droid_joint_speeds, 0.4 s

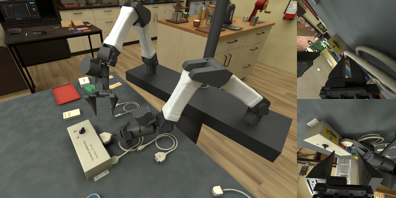R joints 10 22 110 12 66 -29, 492 -175 110, 46 49 -74, -73 68 0, 70. L joints 38 57 102 -48 84 58, 500 -111 29, 67 -66 -36, 13 57 -81, 9. Camera 741 323 582, -58 -55 -60, -70 72 2

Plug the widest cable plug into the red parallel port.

[0.00, 0.00, 0.00, 0.00, 0.00, 0.00, 0.07, -0.01, 0.02, -0.02, 0.00, -0.03, 0.00, 1.00]
